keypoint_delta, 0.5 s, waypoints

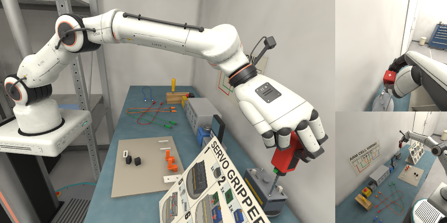R 316 235 334, 53 84 12, 24 -1 -97, 36, tips 21 38 176, 34 96 177, 9 96 178, -14 61 79, -31 59 72. Base. Camera 518, 2 44 90, 100 -4 0

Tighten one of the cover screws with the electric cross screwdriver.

R499505500505500486497501513t504526493i498488497m499485495r500500500l501500500 B500500500
